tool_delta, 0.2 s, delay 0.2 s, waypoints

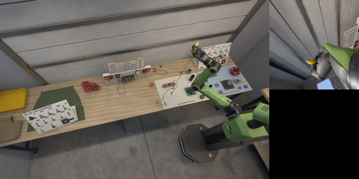R 427 746 737, -66 -74 15, -39 50 78, 2, tips 17 34 106, 18 58 107, 6 46 62, -10 43 56. Base. Camera 1600, 0 89 46, 100 0 0

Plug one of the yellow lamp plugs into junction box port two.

R518480530500500500498t502518490i504483490m500499501r500499501 B500500500
